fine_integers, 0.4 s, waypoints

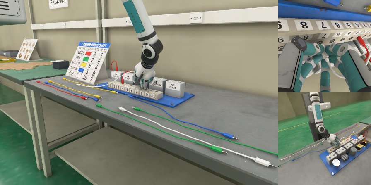R 684 -124 70, 41 51 -75, 47 59 66, 10, tips 0 -15 141, 11 -1 145, 6 11 145, -5 10 145, -10 -1 145. Camera -80 -672 302, 77 57 -29, 59 -80 2
68412,-12368,7049,9077,25920,9708,963,0,-1496,14139,1084,-69,14533,577,1050,14472,-510,1031,14454,-1020,-114,14494

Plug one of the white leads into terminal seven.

68318,-12301,6494,9620,27411,6877,1618,0,-996,13938,-2304,905,11419,-1517,-1133,12092,1457,-939,12500,2377,572,11500
